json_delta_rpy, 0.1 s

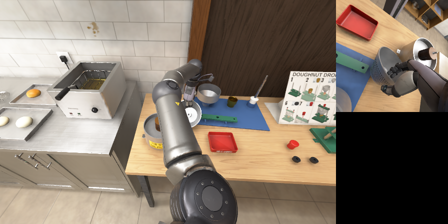R 265 -656 137, -1 -48 -88, 1 88 -48, 28, tips 13 19 104, 20 59 106, 6 60 105, -8 34 55. Base. Head -61 45. Camera 90 -75 647, 35 -62 -71, -87 -49 0

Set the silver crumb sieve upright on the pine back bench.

{"arm": {"position": {"x": 0.2, "y": -0.7, "z": -1.4}, "grip": 0.24, "index": {"index_x": 0.0, "index_y": -1.6, "index_z": -1.0}, "middle": {"middle_x": 0.0, "middle_y": -1.2, "middle_z": 0.0}}}
